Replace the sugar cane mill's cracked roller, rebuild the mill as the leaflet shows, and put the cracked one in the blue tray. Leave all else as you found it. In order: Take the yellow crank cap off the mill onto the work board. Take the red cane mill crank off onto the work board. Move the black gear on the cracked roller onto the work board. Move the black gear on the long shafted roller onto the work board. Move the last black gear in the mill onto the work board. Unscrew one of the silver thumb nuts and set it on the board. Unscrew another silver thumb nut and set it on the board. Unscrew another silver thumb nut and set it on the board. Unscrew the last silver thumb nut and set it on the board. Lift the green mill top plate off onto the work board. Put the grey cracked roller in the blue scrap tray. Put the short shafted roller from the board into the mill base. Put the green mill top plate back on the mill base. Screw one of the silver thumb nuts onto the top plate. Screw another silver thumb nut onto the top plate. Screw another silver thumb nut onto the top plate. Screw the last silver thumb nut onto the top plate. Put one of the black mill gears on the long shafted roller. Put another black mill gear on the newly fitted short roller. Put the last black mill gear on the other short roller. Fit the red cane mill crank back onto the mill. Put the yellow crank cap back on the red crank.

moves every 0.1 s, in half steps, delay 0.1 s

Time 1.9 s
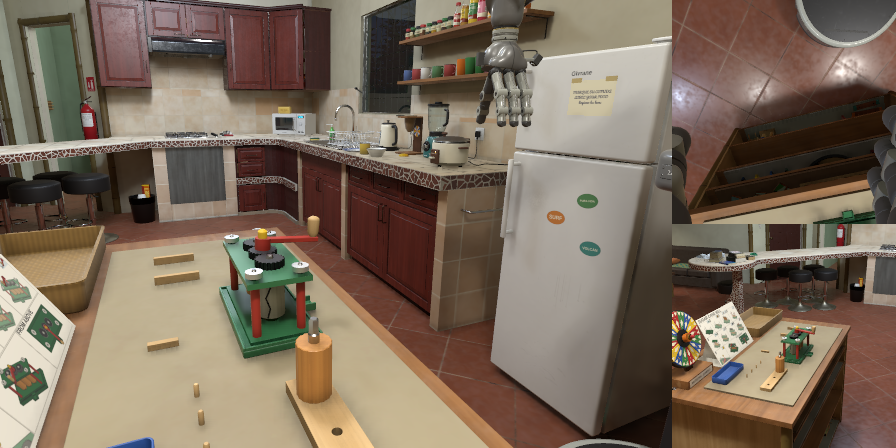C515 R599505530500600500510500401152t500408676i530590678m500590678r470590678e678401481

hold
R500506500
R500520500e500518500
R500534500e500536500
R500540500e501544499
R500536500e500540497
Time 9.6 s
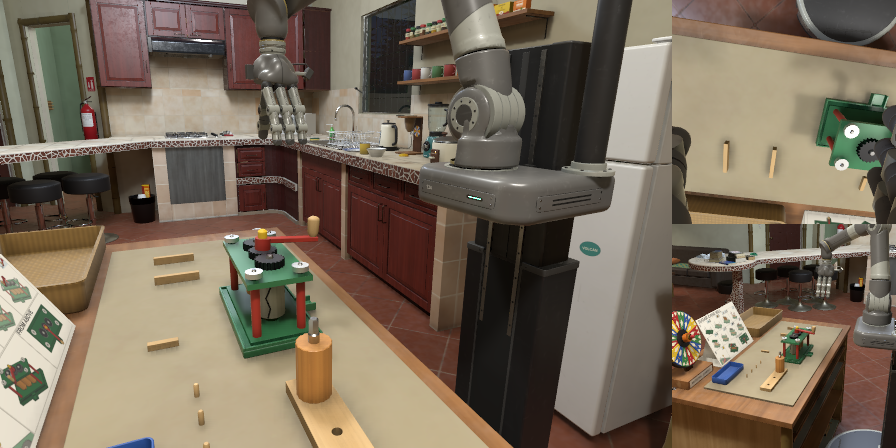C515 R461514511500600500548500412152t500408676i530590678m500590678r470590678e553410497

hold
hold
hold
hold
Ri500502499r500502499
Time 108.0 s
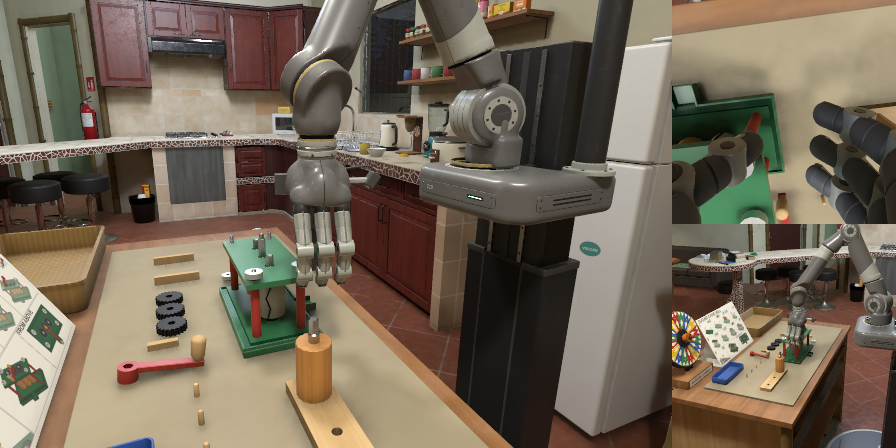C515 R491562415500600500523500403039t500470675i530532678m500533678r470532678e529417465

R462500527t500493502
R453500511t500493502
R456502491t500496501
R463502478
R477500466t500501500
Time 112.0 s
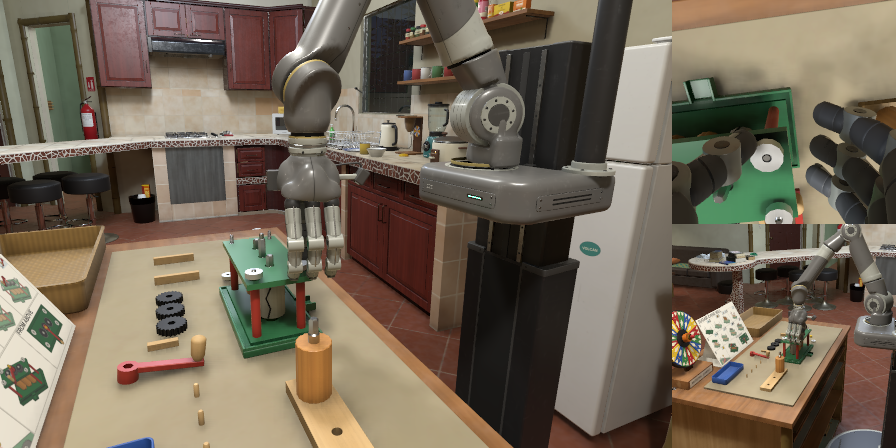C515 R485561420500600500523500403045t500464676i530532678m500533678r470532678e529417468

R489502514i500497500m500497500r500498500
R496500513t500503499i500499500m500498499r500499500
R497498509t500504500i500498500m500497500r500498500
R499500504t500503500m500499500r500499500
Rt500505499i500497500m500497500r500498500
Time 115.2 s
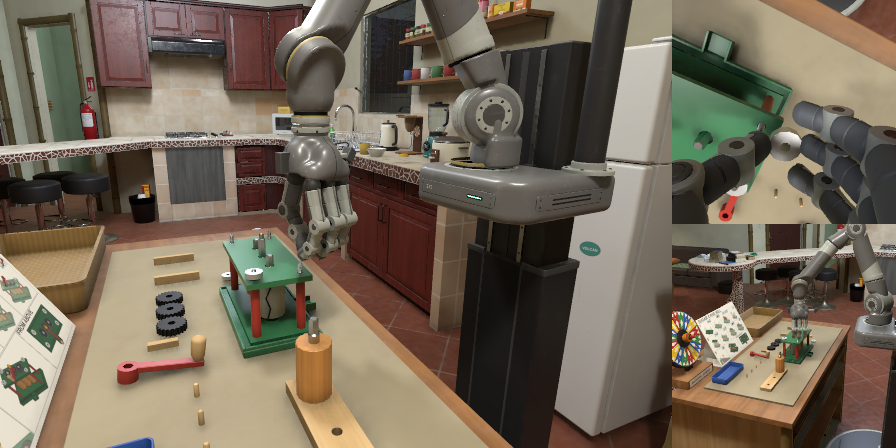C515 R490553418500600500566500425023t500477675i530515677m500523679r470515676e533415473

R556524462499568499500
R548550468499552499500
R531576477499532499500
R513592490
R504600499500502500500
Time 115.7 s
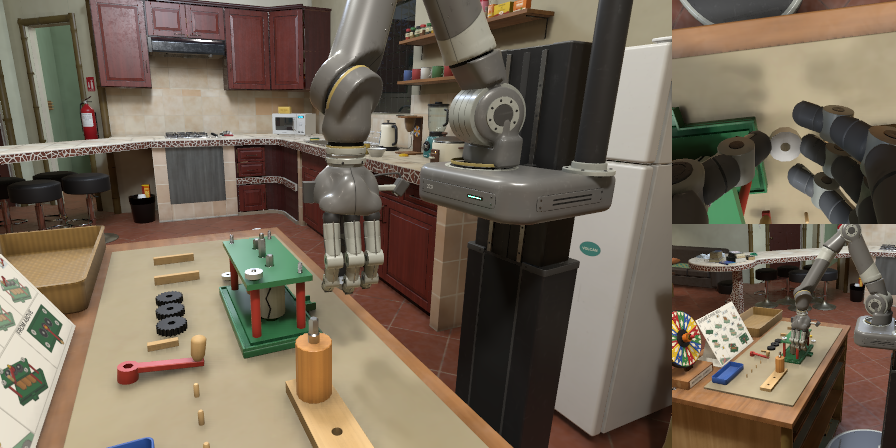C515 R502566409500600500523500403023t500477675i530515677m500523679r470515676e532416462

R501600501e437554447
R500588500
R499568501
R499548501
R500534500
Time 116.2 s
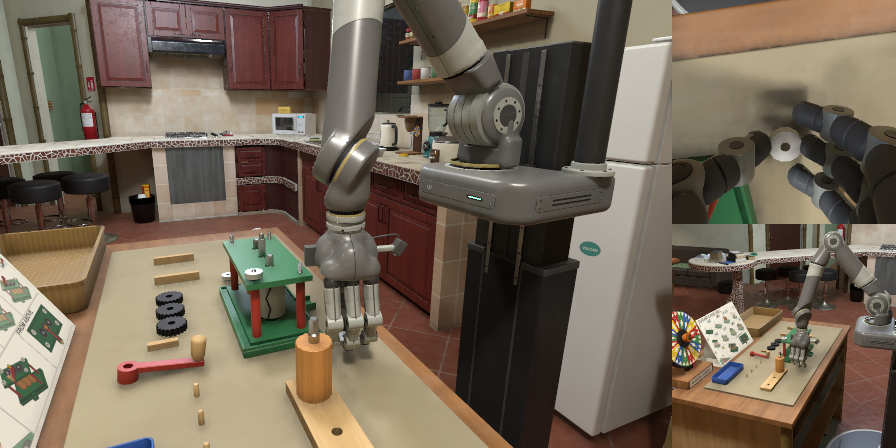C515 R502590410501600500523500403023t500477675i530515677m500523679r470515676e517430448

R500520500t500503499m500495499
Rt500499500m500501500
Rt500498500i500502500m500502500r500502500
Rt500497500i500504500m500503500r500503500
Rt500496500i500505500m500503499r500505500
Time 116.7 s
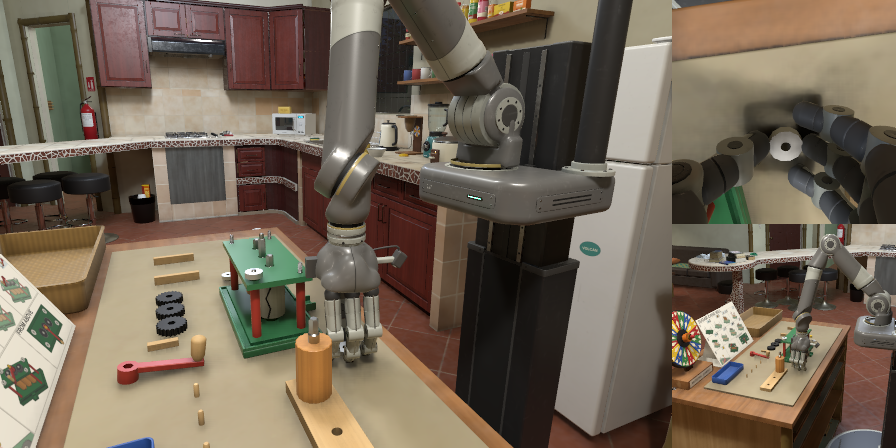C515 R502593410500600500523500403026t500476675i530516677m500525679r470516676e515433444

Rt500491500i500512501m500507499r500512501
Rt500493500i500512501r500512501
Ri500510501r500510501
Rt500497501m500501500r500506501
hold
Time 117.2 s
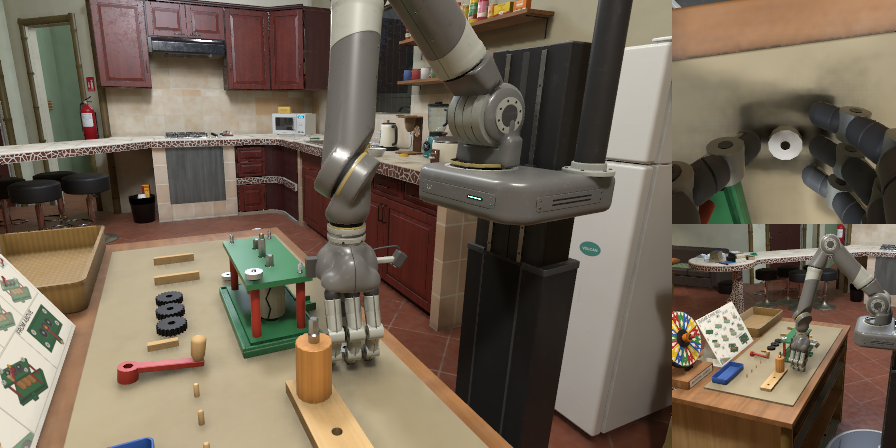C515 R502593410500600500523500403041t500468675i530530678m500532678r470529677e515433444

hold
R500484500500518500500t500499500i500502500m500501500r500502500
R500464500500538500500
R500440500500560500500
R499422501500578500500t500499500
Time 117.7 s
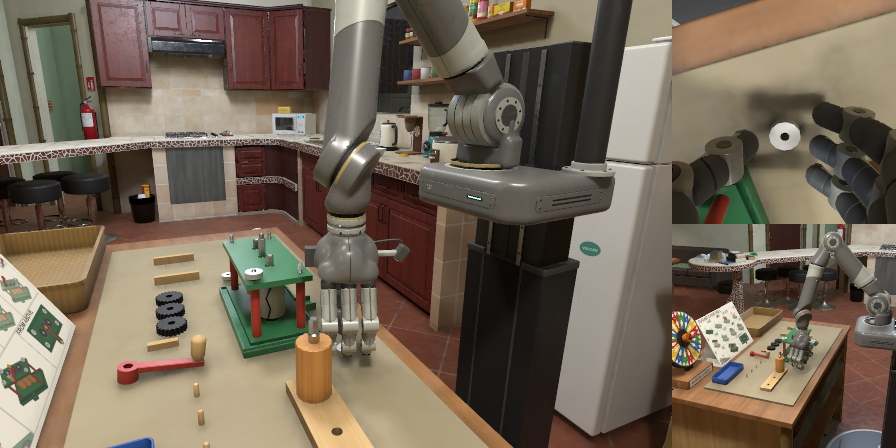C515 R502588410500600500504500400043t500466676i530532678m500532678r470532678e518430446

R499410501500590500500
R500408500501596499500
R496410499501598499500
R487418502500598500500
R473432505499596499500
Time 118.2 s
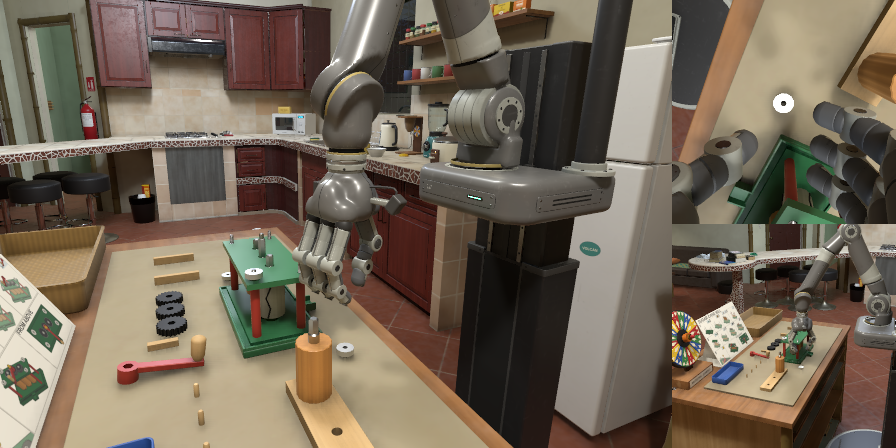C515 R501564410499600500425500434044t500465676i530532678m500533678r470532678e536416455

R458448506499596499500
R438466507501598499500
R425480508501598499500
R414492511500596500500
R408498514500594500500
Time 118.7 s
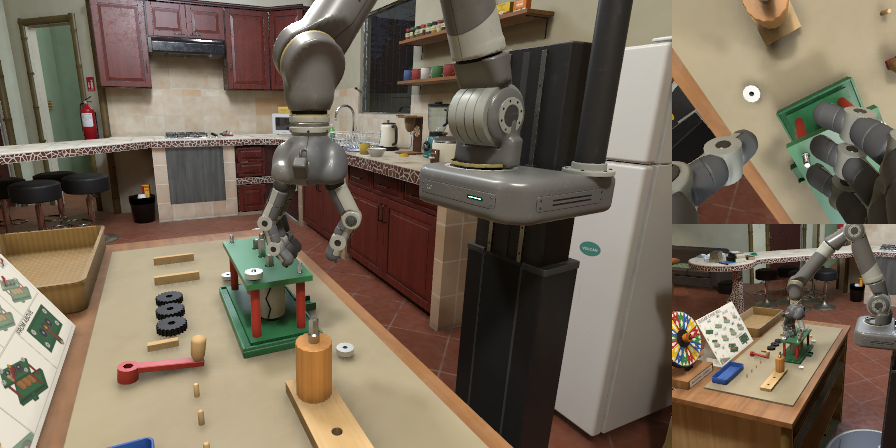C515 R486553412500600500402500521044t500465676i530532678m500533678r470532678e542414456

R413500513500590500500
R421500510501580501500e463520484
R441500507501560501500
R462500508500538503500
R483500503499518501500
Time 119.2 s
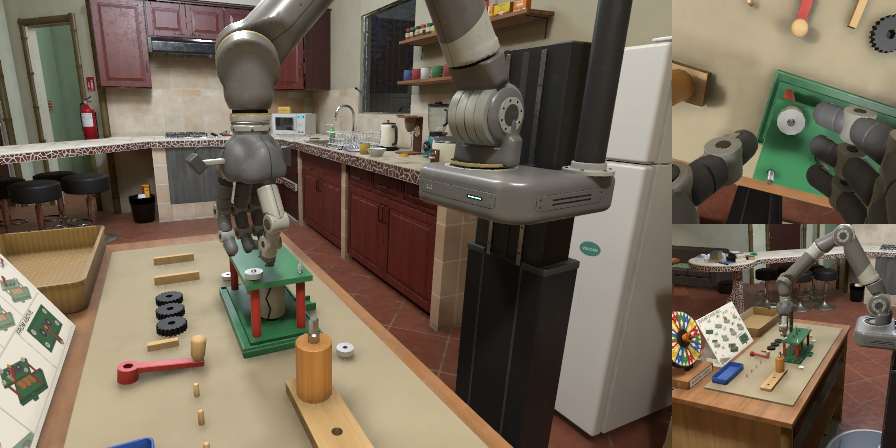C515 R465553414501600500441500581044t500465676i530532678m500533678r470532678e531419451

hold
hold
R501500501501500501500
hold
R500500500
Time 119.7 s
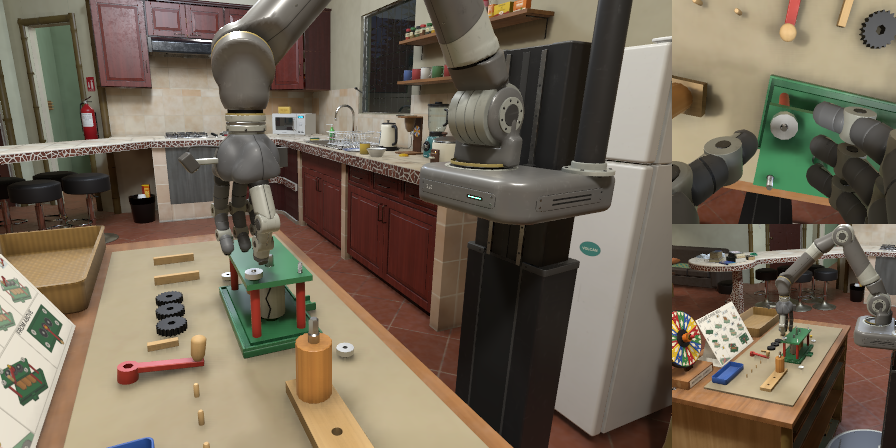C515 R464553415500600500445500584044t500465676i530532678m500533678r470532678e531420450

R499504499
R500522500
R500540500
R500544500
R500534500t500503500i500497500m500497500r500497500
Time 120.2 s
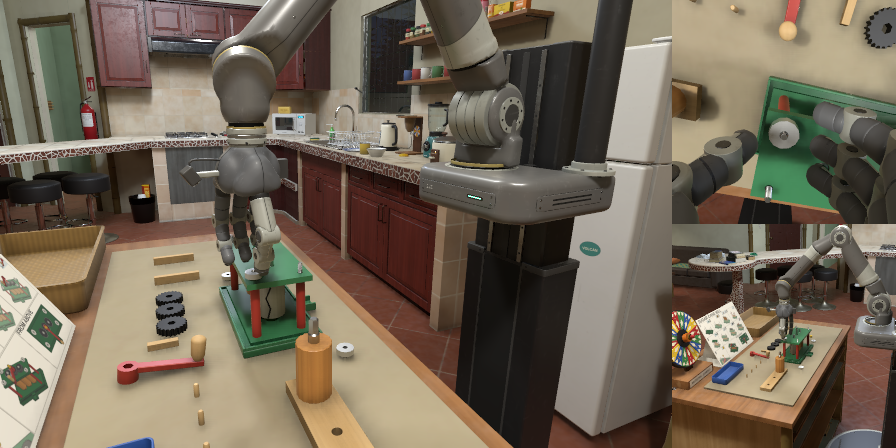C515 R464559415500600500445500584044t500465676i530532678m500533678r470532678e528421449

R503518500t500507498m500496499
R501504499t500503500m500497500
R501500499t500510498i500496499m500494499r500496499
Rt500502501i500497500m500497500r500497500
R500500500t500509500i500489500m500489500r500490500
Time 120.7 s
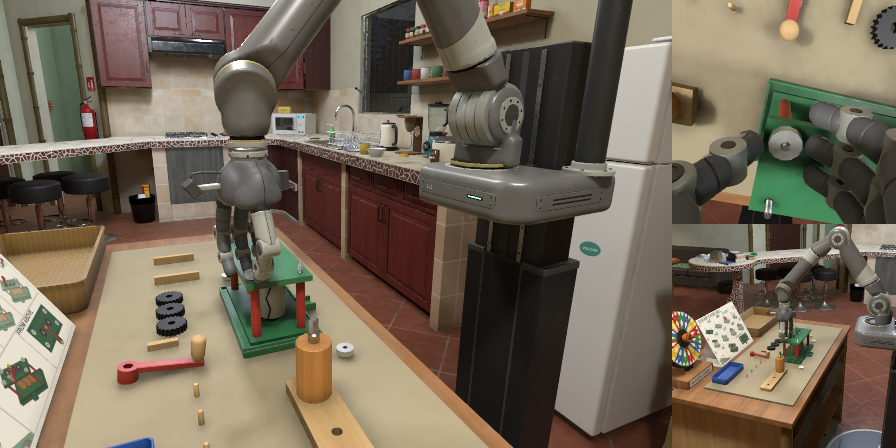C515 R464562414500600500445500584033t500472675i530528678m500528678r470529677e526423447

Rt500503501i500490501r500490501
Rt500504500i500496500m500499500r500495500
Rt500499500i500496500m500502499r500495500
Rt500510496i500496498m500493497r500497498
Rt500520492i500490497m500486496r500491497
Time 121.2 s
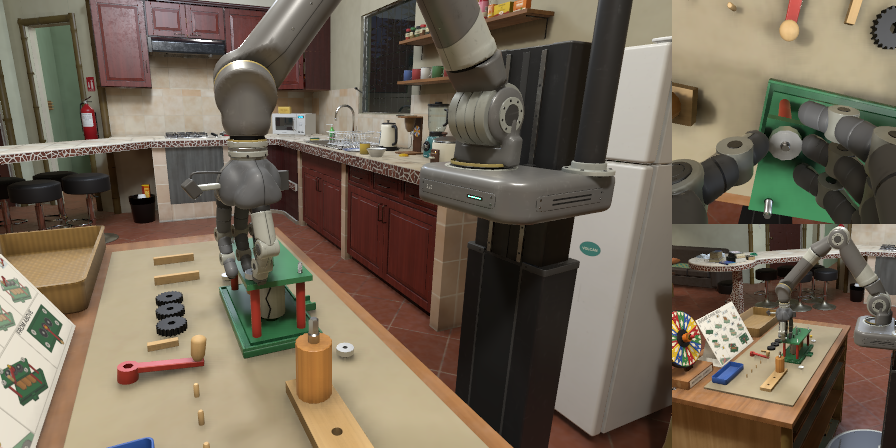C515 R464562414500600500445500584027t500475676i530520678m500526678r470519678e526423447

Rt500528488i500487495m500481494r500488495
R499500501500498500500t500525489m500481494
R497500503500492500500i500493497m500478493
R496500504500484500500m500476492r500496499
R496502504500468500500t500519492i500498500m500474492
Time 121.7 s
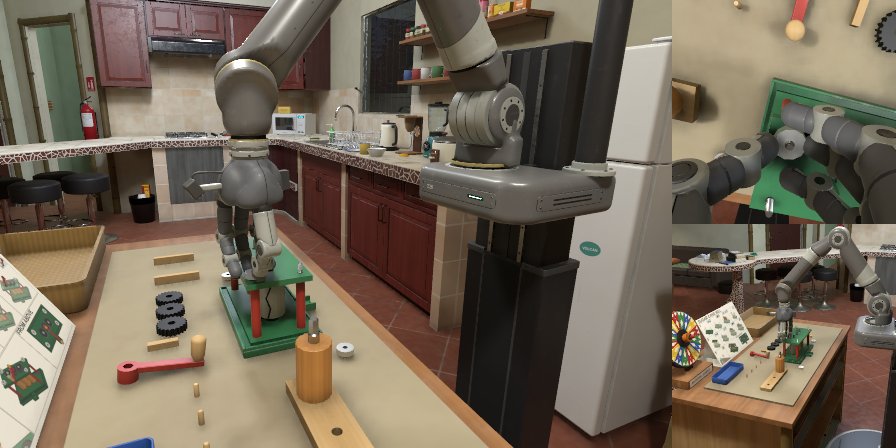C515 R465562414500600500441500581019t500485672i530506673m500527679r470507673e526423448

R497506503500450500500t500515493m500478493r500499500
R499508504500428500500t500514495m500480494
R499508504500412500500t500511496i500501501m500481494r500501501
R497508503501406501500t500508497i500502501m500483495r500503502
R497508503501406501500t500505499i500504502m500484496r500504503
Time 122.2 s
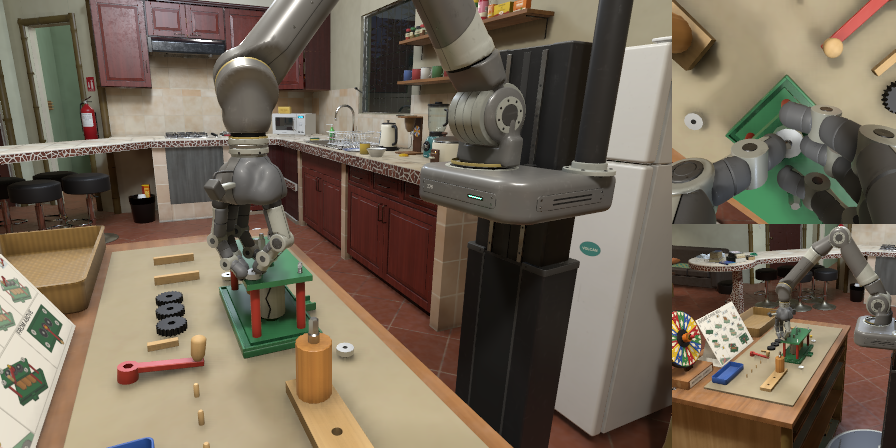C515 R465561414500600500405500532011t500489671i530505673m500524679r470506673e524423452

R497508503500406500500t500502500i500505502m500487497r500505502
R497510503500404500500t500500501i500506502m500489497r500505502
R499510501500404500500t500498501i500505502m500491497r500505501
R499510501500404500500t500497502i500504502m500493498r500504502
R499510501500404500500t500496502i500503501r500503501
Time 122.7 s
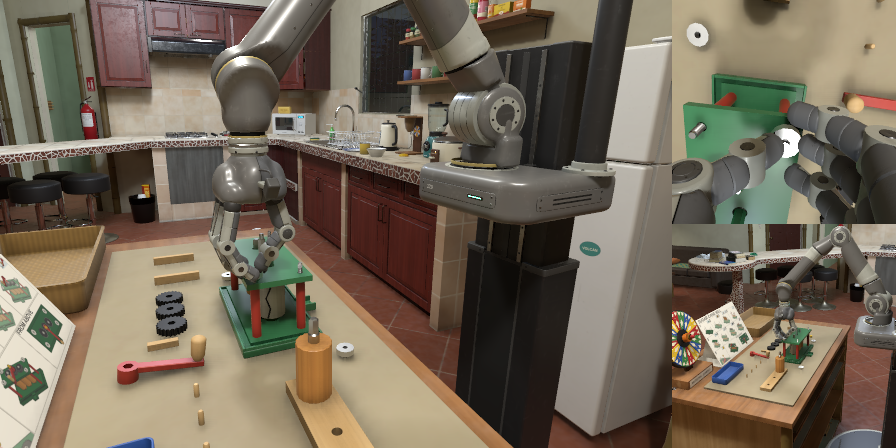C515 R465561415500600500416500446011t500487672i530512676m500522679r470513676e521423458

R499510501500404500500i500502501m500495499r500502501e478510529
R497512503500406500500i500502501
R499512504500406500500t500497502m500494498
R497512503500404500500
R497510503499410499500t500498502m500496499
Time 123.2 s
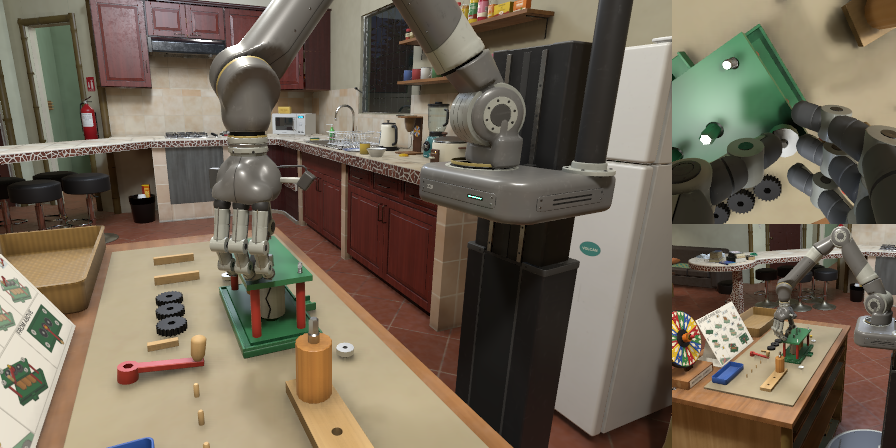C515 R464561415500600500489500401011t500486673i530515678m500521679r470515677e517425465

R497510503499444499500t500499501m500499500
Rt500499500m500501500r500501500
Rt500497500i500502500m500502500r500502500
Rt500495501i500504500m500503500r500504500
R497510500t500494501i500505500m500504500r500505500
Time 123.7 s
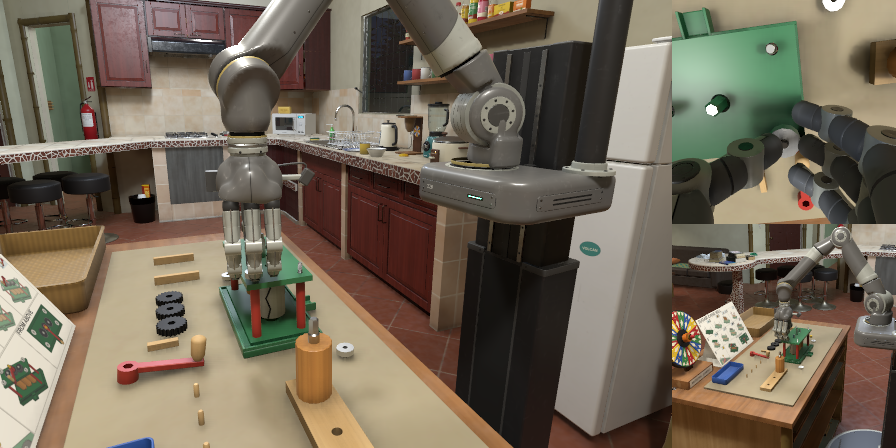C515 R464561415500600500523500403013t500487672i530516678m500523679r470516677e515426468

Rt500481503i500515500m500512499r500514500
Rt500474504i500514500m500509499r500514500
Rt500470505i500512500m500506499
Rt500472505r500506501
Rt500494502
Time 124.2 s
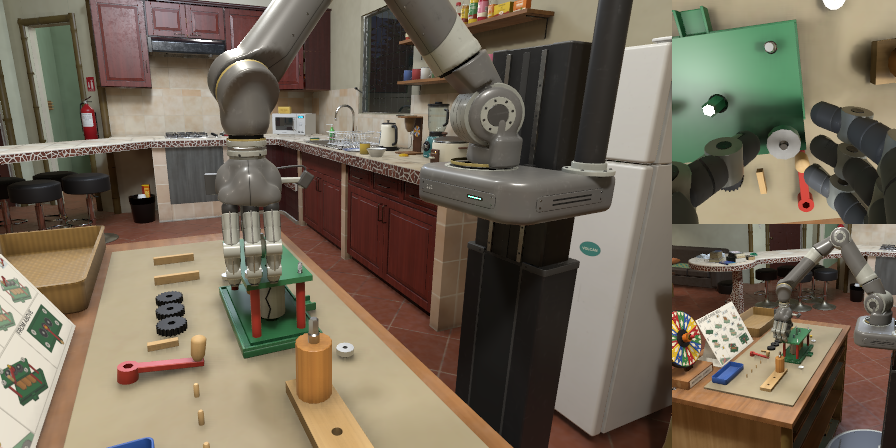C515 R464562415500600500523500403046t500463675i530531678m500533678r470531677e514427468

Rt500504500
Rt500509500
hold
hold
R490500479
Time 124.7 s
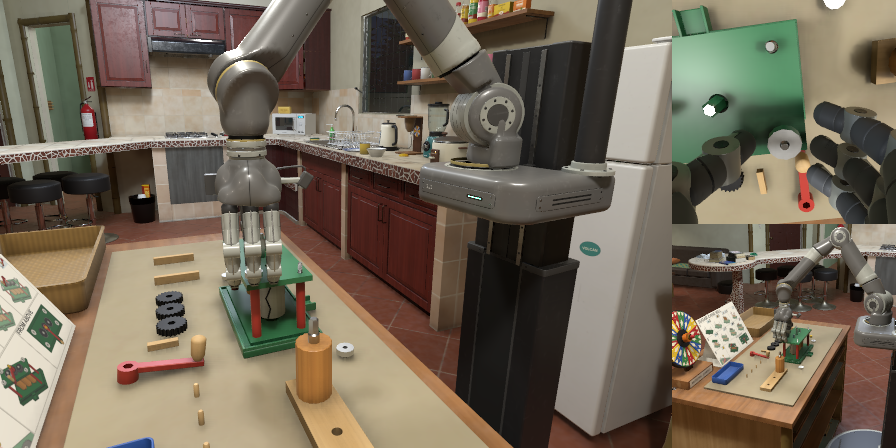C515 R464562415500600500523500403045t500464676i530533678m500533678r470533678e514427468

R478500459
R479502452
R491500455
R509498459t500502499
R525500463t500503499
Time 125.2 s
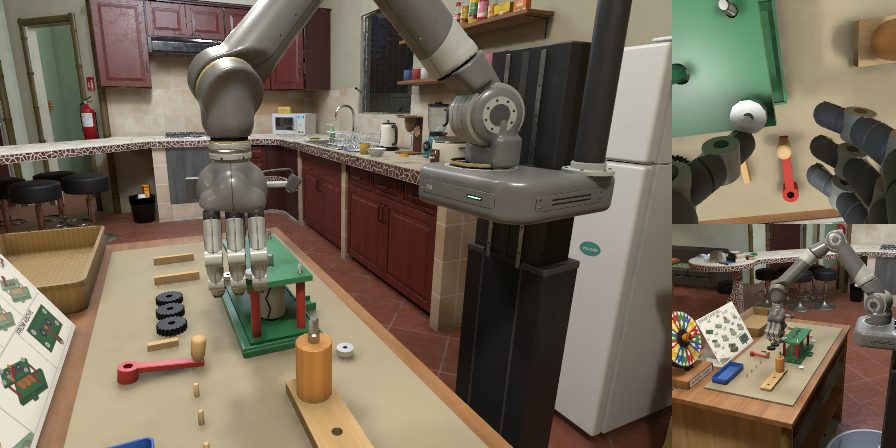C515 R460562405500600500523500403046t500463677i530533678m500533678r470533678e510430464

R538502475
R547502492500500500500t500503499
R548500511
R539500523
R523502536t500498501
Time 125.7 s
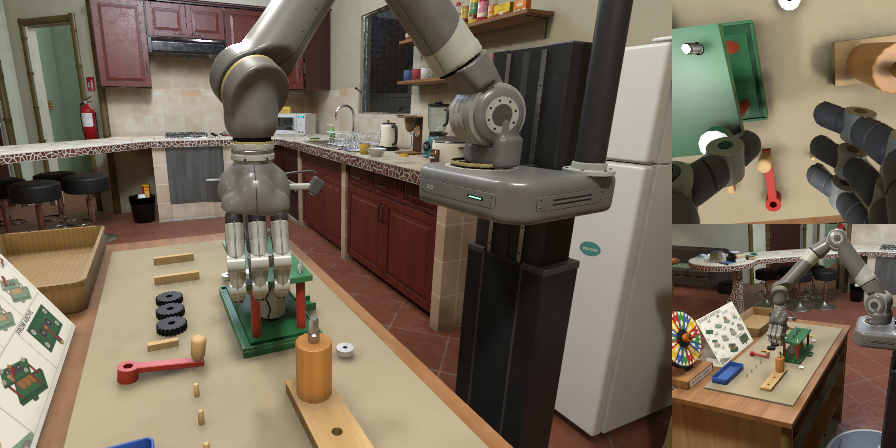C515 R470562401500600500524500403041t500468675i530533678m500533678r470533678e514428461

R509500542t500497501
R492500543
R477500539t500493502
R462500525t500492502
R453500511
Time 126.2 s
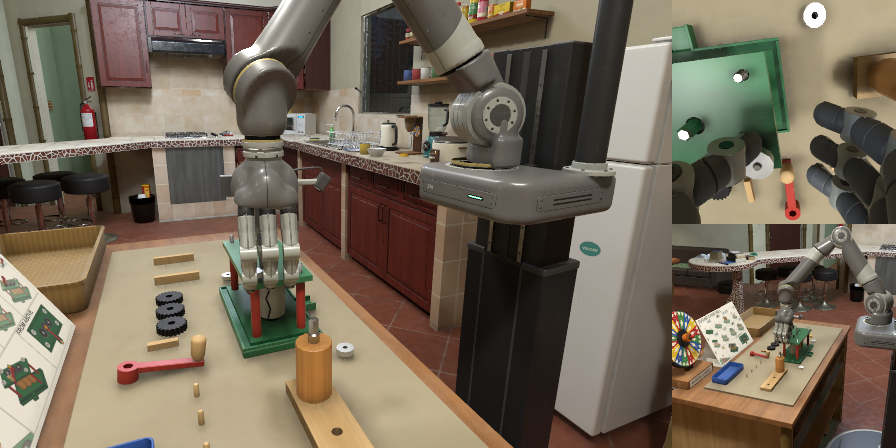C515 R470562411500600500523500403042t500467676i530533678m500533678r470533678e517425466

R455502492t500496501
R463500478t500499500
R478500468t500502499
R491500461t500503499
R508500460t500504499
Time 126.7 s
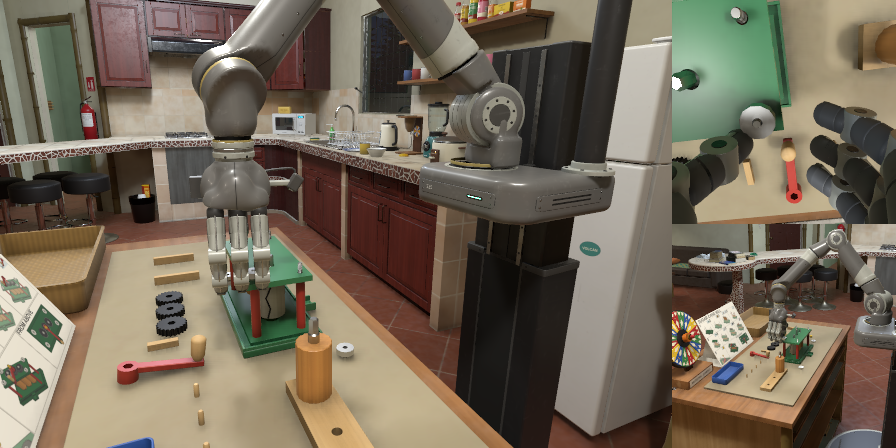C515 R460562407500600500523500403048t500461677i530533678m500533678r470533678e511429464

R523498464t500505499e501502487
R538500475t500505499
R545500491t500505499
R548500511
R539500523
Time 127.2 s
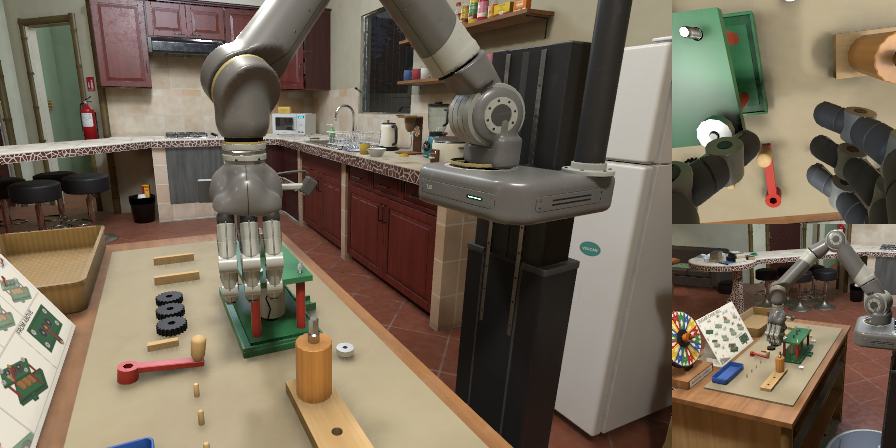C515 R467562400500600500524500403041t500468675i530533678m500533678r470533678e512429461

R525500535t500499501
R509500539t500497501
R492500543t500495501
R477500539t500493502
R462500527t500492502
